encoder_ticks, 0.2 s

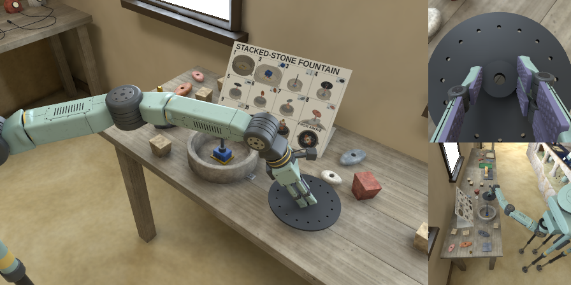R joints 30 96 92 46 97 62 -25, 722 -657 91, 32 -44 -84, -81 -59 0, 40. Torso joints 618. Base. Camera 123 -851 785, 57 49 -66, 65 -76 0
2387,3145,3099,2569,3152,2753,1767,40,618,0,0,2048

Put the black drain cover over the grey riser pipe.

2310,3176,3065,2677,3162,2797,1726,31,618,0,0,2048
